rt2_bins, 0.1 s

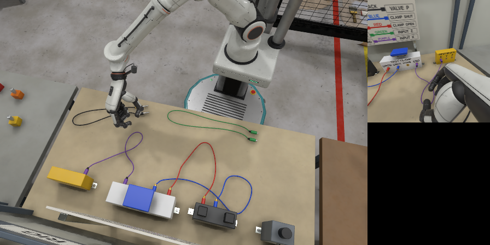R 600 -344 923, 15 57 -80, 93 -35 -8, 13, tips 25 42 155, 24 91 157, 9 61 105, -14 57 94, -30 56 85. Base. Camera 949 29 1875, -40 -16 -90, -35 94 -1

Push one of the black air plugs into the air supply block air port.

0 122 120 126 127 125 141 230 128 128 128 128 128 128 128 128 128 128 128 128 128 128 128 128 128 128
